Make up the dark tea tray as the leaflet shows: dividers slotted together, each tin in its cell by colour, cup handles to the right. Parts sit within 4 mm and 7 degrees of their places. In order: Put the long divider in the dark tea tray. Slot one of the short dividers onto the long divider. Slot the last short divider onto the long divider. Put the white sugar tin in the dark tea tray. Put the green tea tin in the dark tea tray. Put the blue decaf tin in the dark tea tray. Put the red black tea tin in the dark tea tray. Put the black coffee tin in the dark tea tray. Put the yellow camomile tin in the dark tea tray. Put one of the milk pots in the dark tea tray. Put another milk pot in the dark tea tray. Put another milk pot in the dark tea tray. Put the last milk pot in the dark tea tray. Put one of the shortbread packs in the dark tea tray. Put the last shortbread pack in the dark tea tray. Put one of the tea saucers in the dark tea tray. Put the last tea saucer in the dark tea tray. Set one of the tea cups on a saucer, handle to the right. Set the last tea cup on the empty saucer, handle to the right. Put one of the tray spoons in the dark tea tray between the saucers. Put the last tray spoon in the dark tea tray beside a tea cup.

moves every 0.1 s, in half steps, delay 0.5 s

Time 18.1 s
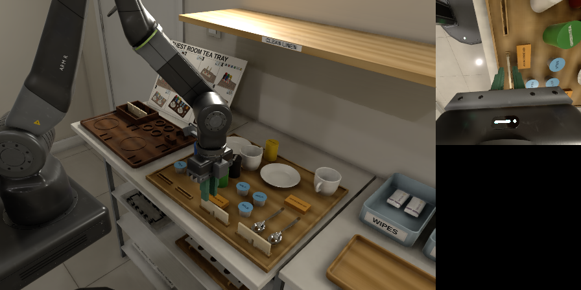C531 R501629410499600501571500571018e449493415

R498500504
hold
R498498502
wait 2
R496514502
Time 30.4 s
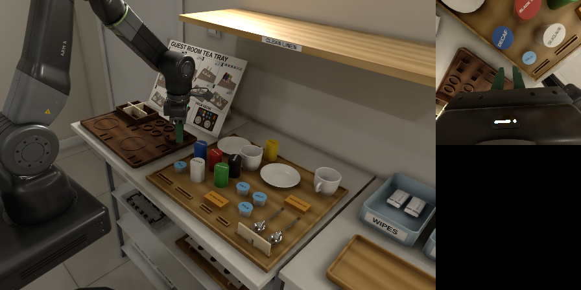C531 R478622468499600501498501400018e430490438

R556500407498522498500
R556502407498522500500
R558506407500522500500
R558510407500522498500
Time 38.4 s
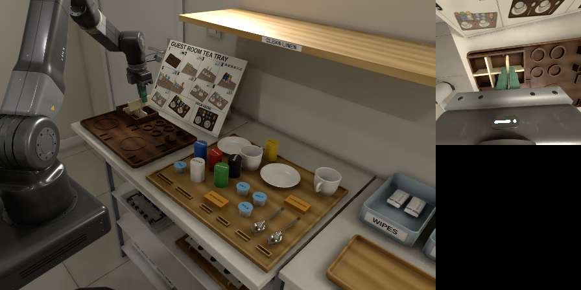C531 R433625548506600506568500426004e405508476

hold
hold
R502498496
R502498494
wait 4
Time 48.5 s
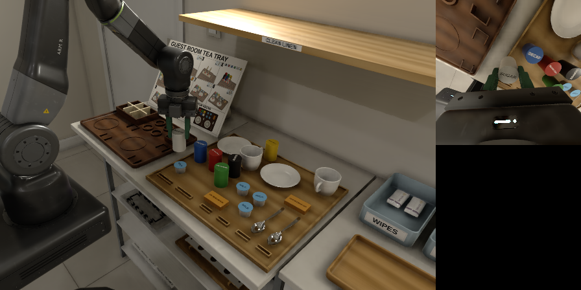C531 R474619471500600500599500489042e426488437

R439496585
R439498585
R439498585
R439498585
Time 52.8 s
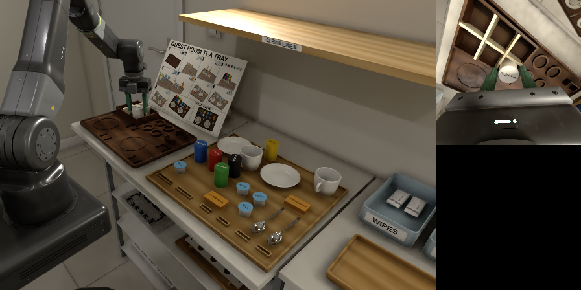C531 R429630536500600498599500489054e405507475

R509448486
R528444464502500500500
R550456439
R565474422
R569490414500500500503
R569498414
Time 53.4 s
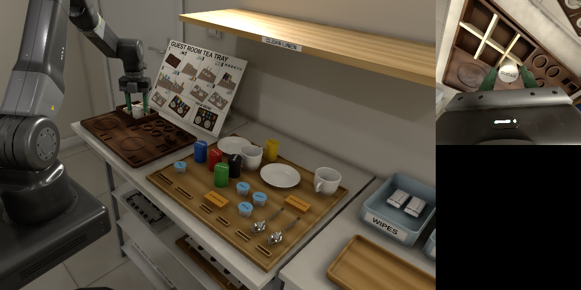C531 R429630536500600498599500489053e405506474

R571500414
R571502414
R569502414
R569502414
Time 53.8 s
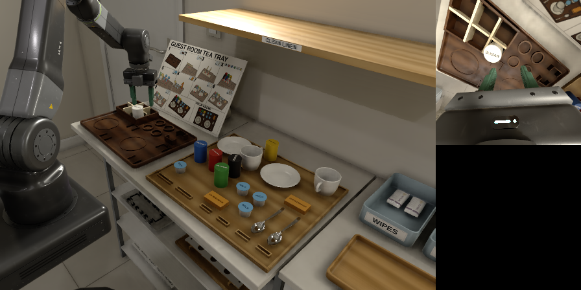C531 R439619525500600499599500489053e409498463

R569502414
R569502414
R569502414
R571502414
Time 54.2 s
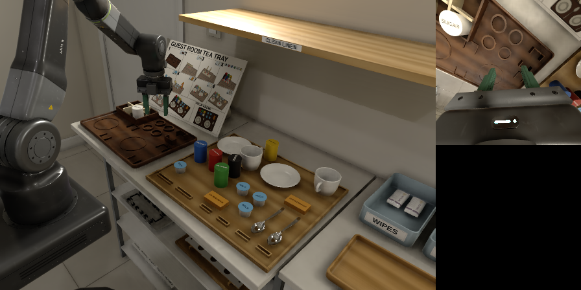C531 R454619506500600499599500489056e417494454

R569502414
R569502416
R569502416500500498500
R569502416
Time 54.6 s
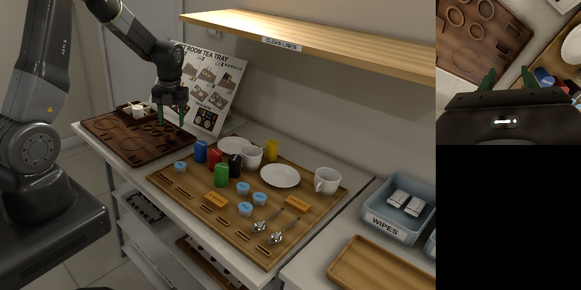C531 R467620490499600499599500489056e424492447

R569502416
R569504416500500500500
R567504420
R554504433
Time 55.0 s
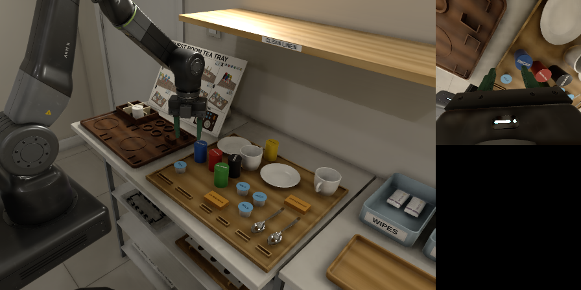C531 R485621469499600499599500489056e433492439

R539504452
R519502475
R504500492
hold
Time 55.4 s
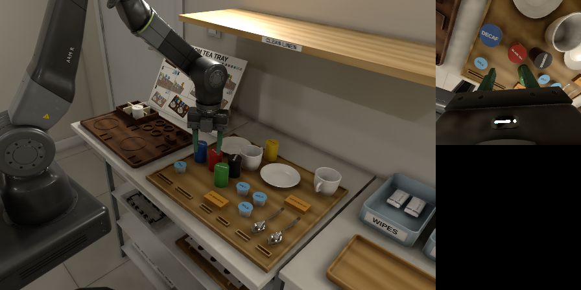C531 R500621451499600500599501489056e442493432

hold
hold
hold
R496498502
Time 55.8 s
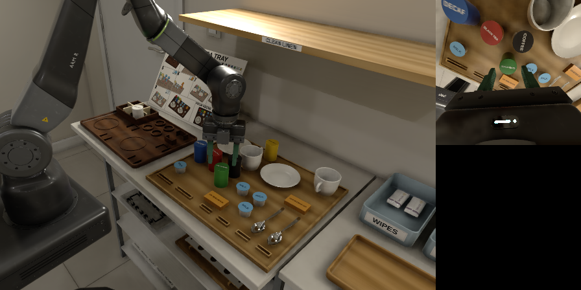C531 R509623440499600500599501489056e448495428

R496500504
R496500502
hold
hold
R498514500
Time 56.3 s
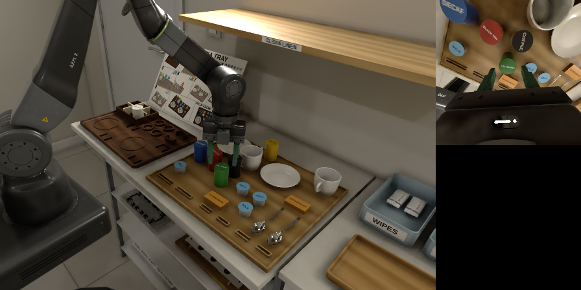C531 R509623440500600500599500489056e448495428

R498532502502500498500
R498538502
R498532500
R496520498
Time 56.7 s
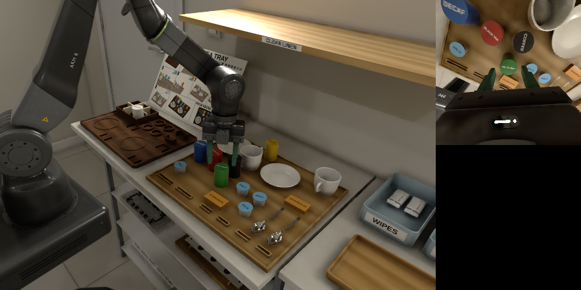C531 R509623440500600500599500489056e448495428

hold
hold
R498498500500500500479
hold
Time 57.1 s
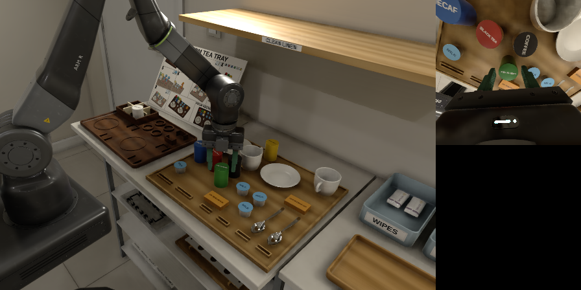C531 R509629441500600501599500489056e452497430

hold
hold
hold
hold
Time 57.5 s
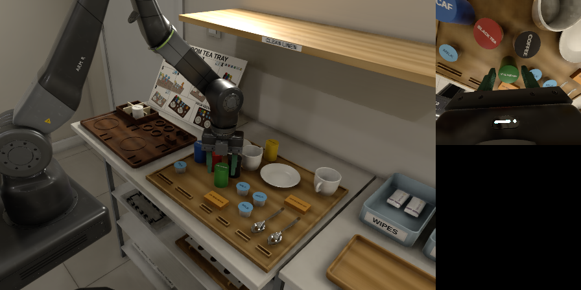C531 R509631440500600501599500489056e453499431

R498470500
R494438504500500500490
R485414515
R474408533
R461422554500498500500
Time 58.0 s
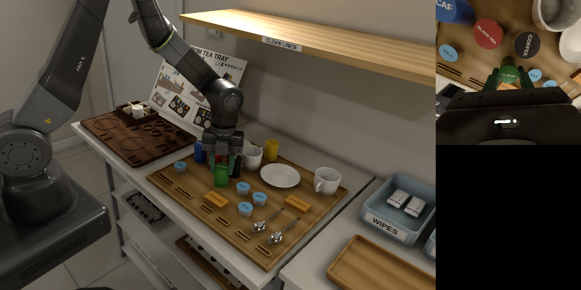C531 R509631440500600501599500489042e453499431

R448446573
R437472584
R435488588500498500500
R435498588
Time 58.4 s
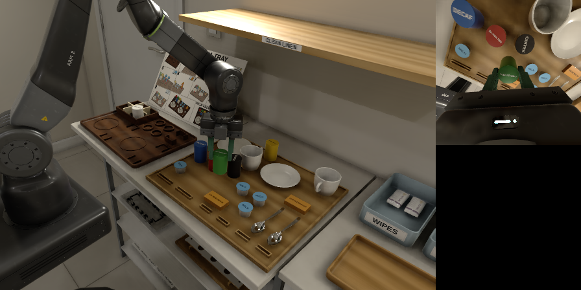C531 R507617443500600501599500489042e446494428

R435500590
R435500590502498502500
R435502590
R435502588500498500500
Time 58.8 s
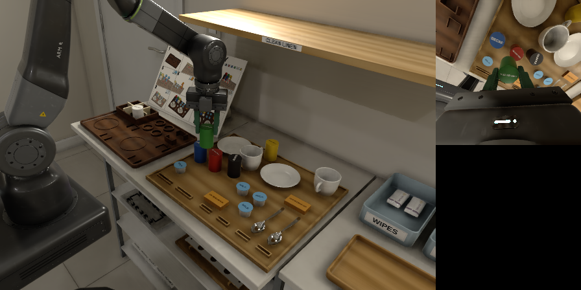C531 R496607459501600500599499490042e433488429

R435502590500496500500
R433502590
R435502588
R435500588502498500500
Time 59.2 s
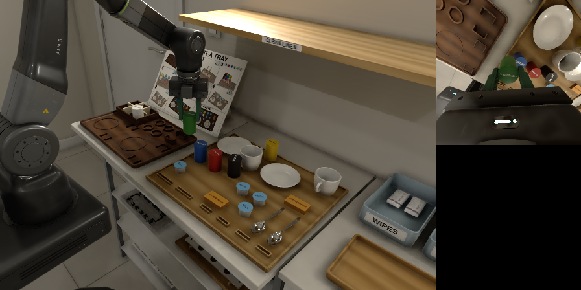C531 R482607479500600500600500491042e426488436

R435500588
R435500588502498502500
R437502588
R437502588500498500500
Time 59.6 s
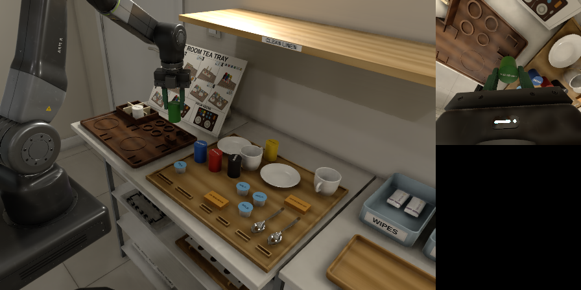C531 R468608499501600499600499493042e421490445

R435502588
R435502588502498500500
R437506586
R439520583502498502500
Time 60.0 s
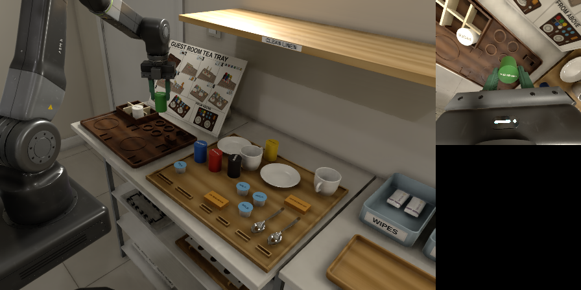C531 R453608519500600500600500494042e415493454

R446534575
R463544552500498500500
R481544525
R494526508
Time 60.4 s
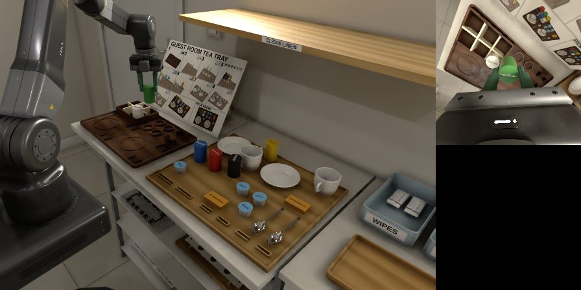C531 R441609536501600499600499496042e410499465

hold
hold
R500498496
hold
